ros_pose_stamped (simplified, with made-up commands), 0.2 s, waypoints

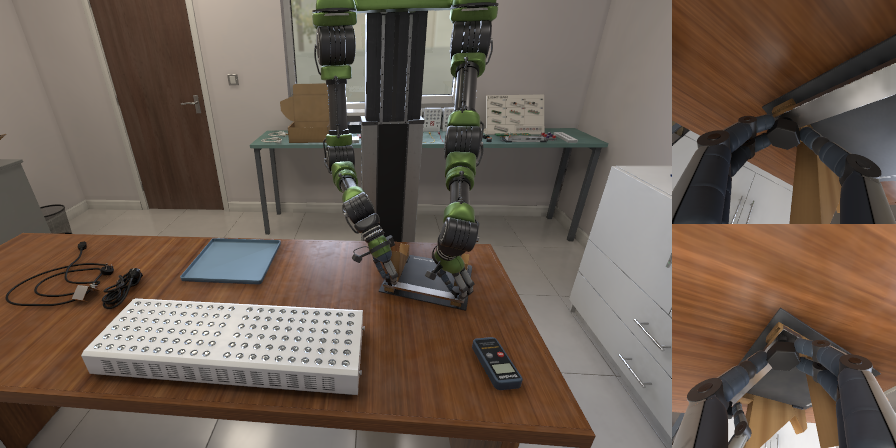R 497 -70 54, -10 30 -95, -95 -33 0, 28, tips 0 -25 145, 12 19 146, -12 20 147. L 571 116 51, -2 34 -94, -87 -47 -15, 28, tips 0 26 145, 12 -19 147, -12 -20 147. Base. Camera 1424 -205 704, -89 -2 -45, -1 100 -3
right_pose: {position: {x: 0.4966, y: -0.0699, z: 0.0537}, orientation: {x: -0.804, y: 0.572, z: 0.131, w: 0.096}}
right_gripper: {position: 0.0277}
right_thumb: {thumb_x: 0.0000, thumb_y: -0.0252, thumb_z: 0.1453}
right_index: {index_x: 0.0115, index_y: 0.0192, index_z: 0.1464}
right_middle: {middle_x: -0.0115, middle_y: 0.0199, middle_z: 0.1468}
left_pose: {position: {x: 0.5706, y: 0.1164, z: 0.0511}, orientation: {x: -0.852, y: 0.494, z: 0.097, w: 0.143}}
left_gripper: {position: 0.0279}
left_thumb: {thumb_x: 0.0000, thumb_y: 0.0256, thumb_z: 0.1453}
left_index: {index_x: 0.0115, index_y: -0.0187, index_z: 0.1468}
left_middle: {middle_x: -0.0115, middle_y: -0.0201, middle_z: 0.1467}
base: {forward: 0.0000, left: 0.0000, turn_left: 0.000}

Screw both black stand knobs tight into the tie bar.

right_pose: {position: {x: 0.4980, y: -0.0715, z: 0.0540}, orientation: {x: -0.834, y: 0.530, z: 0.130, w: 0.087}}
right_gripper: {position: 0.0322}
right_thumb: {thumb_x: 0.0000, thumb_y: -0.0282, thumb_z: 0.1453}
right_index: {index_x: 0.0115, index_y: 0.0222, index_z: 0.1464}
right_middle: {middle_x: -0.0115, middle_y: 0.0229, middle_z: 0.1468}
left_pose: {position: {x: 0.5708, y: 0.1171, z: 0.0510}, orientation: {x: -0.875, y: 0.452, z: 0.104, w: 0.138}}
left_gripper: {position: 0.0326}
left_thumb: {thumb_x: 0.0000, thumb_y: 0.0286, thumb_z: 0.1453}
left_index: {index_x: 0.0115, index_y: -0.0217, index_z: 0.1468}
left_middle: {middle_x: -0.0115, middle_y: -0.0231, middle_z: 0.1467}
